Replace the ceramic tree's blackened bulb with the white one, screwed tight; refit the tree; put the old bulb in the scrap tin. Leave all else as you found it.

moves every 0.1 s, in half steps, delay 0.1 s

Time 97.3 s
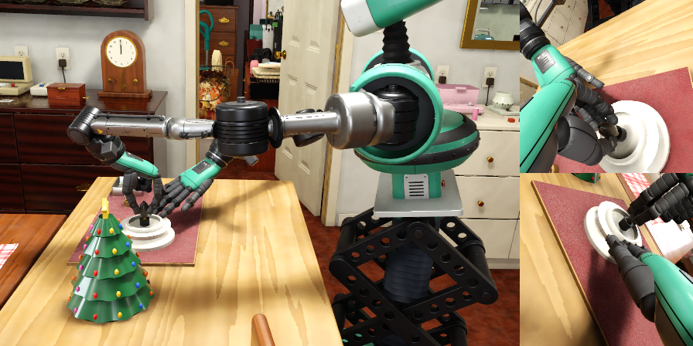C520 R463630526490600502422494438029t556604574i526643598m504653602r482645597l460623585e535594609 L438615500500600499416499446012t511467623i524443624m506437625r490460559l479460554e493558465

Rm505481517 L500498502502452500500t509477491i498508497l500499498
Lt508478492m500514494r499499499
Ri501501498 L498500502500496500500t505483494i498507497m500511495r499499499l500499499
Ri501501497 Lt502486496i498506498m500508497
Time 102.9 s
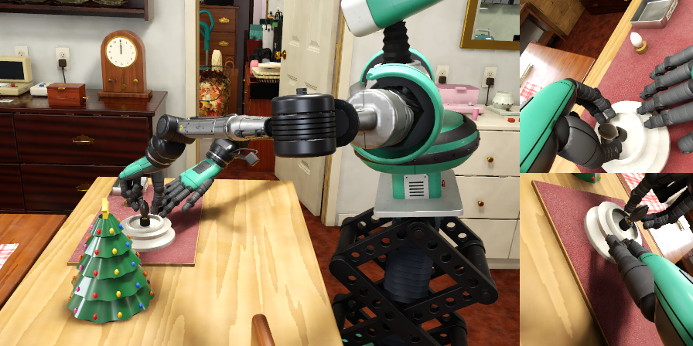C520 R463630526490599502422494438029t556604574i526643596m504653602r482645597l460623585e536595609 L439614501500600499583500444030t515476625i524431625m506431626r490459565l479461559e516546428

L494500496502578498500e483522513
L496500498502582498500
L498502498502586498500
L496500500502598500500
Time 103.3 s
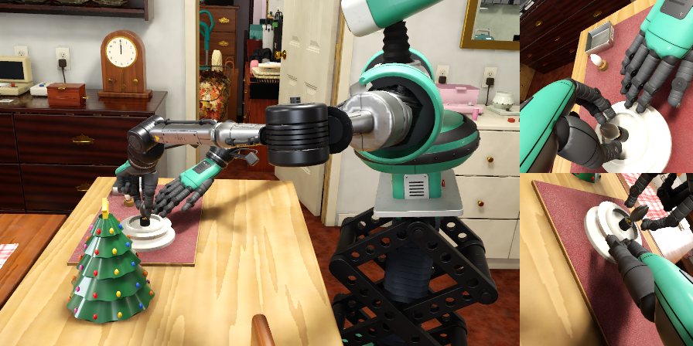C520 R463630526490599503422494438029t556604574i526643596m504653602r482645597l460623585e536594609 L438614501500600499540499408030t515476625i524431625m506431626r490459565l479461559e513550430

L496502498502612500500
L496502500500618500500e428514600
L498502500500620498500
L498500500498620498500e440506633
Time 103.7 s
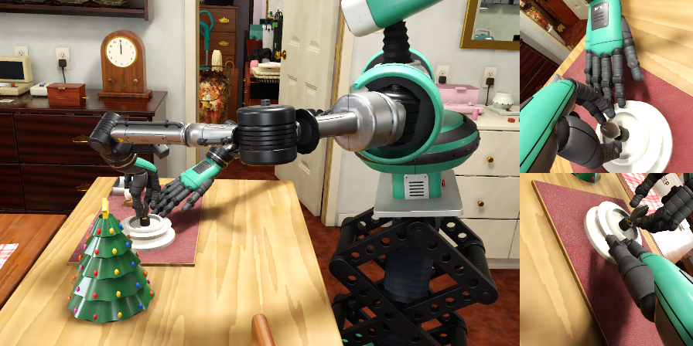C520 R463630526490599503422494438029t556604574i526643596m504653602r482645597l460623585e536595609 L438614501499600500464500407030t515476625i524431625m506431626r490459565l479461559e501554445

L498500500498620500500
L496498500498604500500
Rm504481517 L498500498498580498500
L498500498496548500500
